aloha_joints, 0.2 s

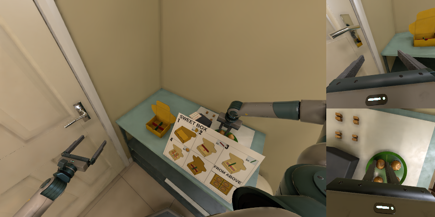R joints 70 77 -104 101 -114 58 90, 475 -586 50, 9 -14 -99, -83 -55 0, 34. L joints 4 47 -33 109 -19 -10 -126, 625 239 131, 87 -46 -18, -48 -87 -11, 128. Torso joints 805. Base. Camera 132 -27 755, 69 -23 -69, -32 -95 0
[0.067, 0.812, -0.574, 1.904, -0.331, -0.172, -2.201, 1.00, 1.219, 1.352, -1.815, 1.763, -1.988, 1.004, 1.575, 0.26, 0.805, 0.000, 0.000, 0.000]

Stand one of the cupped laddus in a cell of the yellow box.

[0.067, 0.812, -0.574, 1.905, -0.331, -0.172, -2.201, 1.00, 1.263, 1.376, -1.782, 1.810, -1.963, 1.080, 1.564, 0.25, 0.805, 0.000, 0.000, 0.000]
